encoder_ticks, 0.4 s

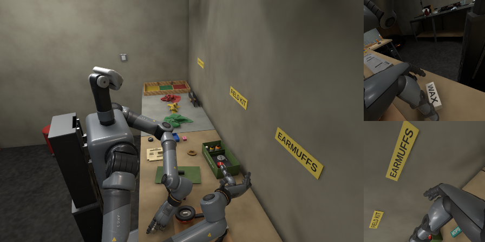R joints -28 48 21 117 -70 30 -129, 497 -319 1106, 51 86 4, 81 -46 -36, 96, tips 17 -13 122, 29 106 123, 6 107 125, -18 107 121. L joints 72 -6 -86 89 103 -66 -35, 163 -228 855, -18 30 -94, 79 61 4, 65, tips 17 9 123, 29 -102 125, 6 -44 75, -13 -40 67. Torso joints 676. Base. Camera 28 -810 1709, 36 80 -48, 91 -42 -1
1735,2598,2285,3377,1249,2389,585,96,17,-13,122,29,106,123,6,107,125,-18,107,121,2865,1982,1067,3065,3222,1302,1654,65,17,9,123,29,-102,125,6,-44,75,-13,-40,67,676,0,0,2048

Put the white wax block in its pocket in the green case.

1735,2598,2285,3377,1249,2389,585,96,17,-13,122,29,106,124,6,107,125,-18,107,121,2860,1985,1063,3066,3219,1305,1648,64,17,6,123,28,-98,125,6,-44,74,-13,-40,67,676,0,0,2048
